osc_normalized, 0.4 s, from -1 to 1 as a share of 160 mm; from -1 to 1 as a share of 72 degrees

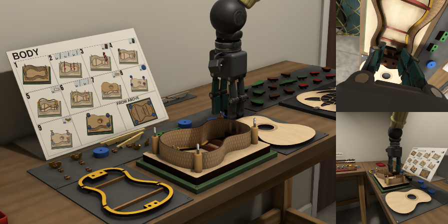R 556 -173 1001, 0 0 -100, 97 -24 1, 41. Base. Camera -67 938 1437, 56 -76 -33, -81 -58 -4

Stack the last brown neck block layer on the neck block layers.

[-0.004, 0.008, -0.051, -0.001, 0.002, 0.006, 0.44, 0.000, 0.000, 0.000]
